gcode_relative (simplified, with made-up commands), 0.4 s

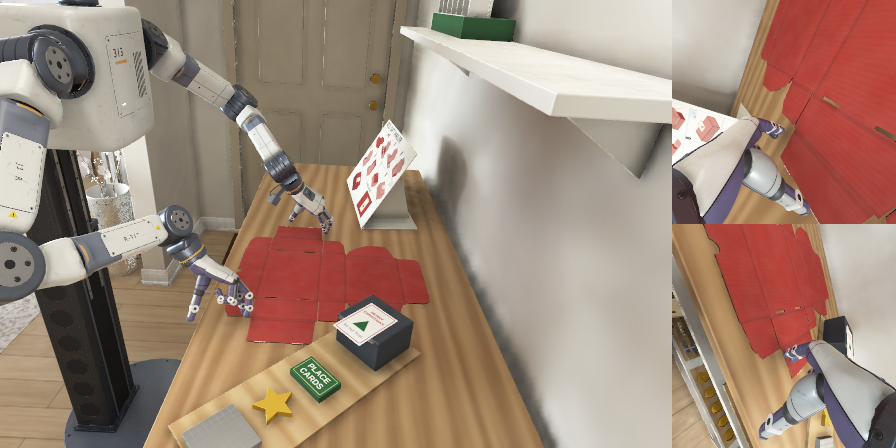R 343 -215 860, 3 -40 -92, 90 41 -15, 96, tips 15 -12 123, 23 106 124, 6 106 125, -10 40 66, -22 39 60. L 511 232 860, -7 40 -92, -97 18 15, 96, tips 15 12 123, 23 -106 124, 6 -106 125, -10 -40 66, -21 -39 60. Camera 574 -954 1485, 2 89 -46, 100 1 6

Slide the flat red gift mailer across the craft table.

T1 G91 G1 X1.9 Y-1.2 Z-16.5 A0.0 B0.3 C-0.7 S96.0
T2 G91 G1 X2.4 Y-3.8 Z-17.4
